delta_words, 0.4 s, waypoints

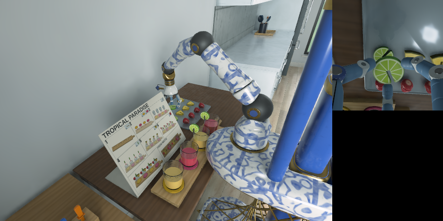R 16 594 1028, 7 100 -2, 85 -5 53, 47, tips 0 -30 146, 28 16 146, -28 16 146. Base. Camera 691, -2 52 85, 100 4 0

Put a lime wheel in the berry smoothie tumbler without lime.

R right 81 up 49 near 59 tipnear 8 ccw 38 tipright 8 close 15t500505499i494496498m506496498 B500500500
